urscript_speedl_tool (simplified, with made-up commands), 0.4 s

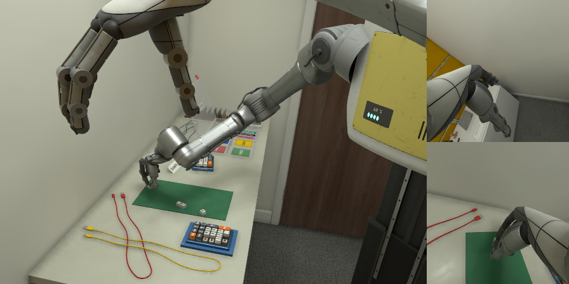R -182 642 1082, 1 100 0, -68 1 74, 1, tips 18 39 123, 19 64 124, 7 48 68, -11 45 61. L -74 121 362, 0 100 0, 87 0 49, 104, tips 9 10 133, 25 -112 135, 6 -113 135, -11 -113 131. Base. Camera 697, 3 39 92, 100 -7 0

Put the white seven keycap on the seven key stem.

right: speedl(in_tool([0.008, -0.104, 0.000, 0.01, -0.02, -1.25]), a=5)
right: rq_move(255)
right: set_thumb([0.000, 0.000, 0.000])
right: set_index([0.000, 0.000, 0.000])
right: set_middle([0.000, 0.000, 0.000])
right: set_ring([0.000, 0.007, -0.004])
left: speedl(in_tool([0.000, 0.000, 0.000, 0.00, 0.00, 0.00]), a=5)
left: rq_move(0)
left: set_thumb([0.000, 0.000, 0.000])
left: set_index([0.000, 0.000, 0.000])
left: set_middle([0.000, 0.000, 0.000])
left: set_ring([0.000, 0.000, 0.000])
set_base([0.000, 0.000, 0.000])
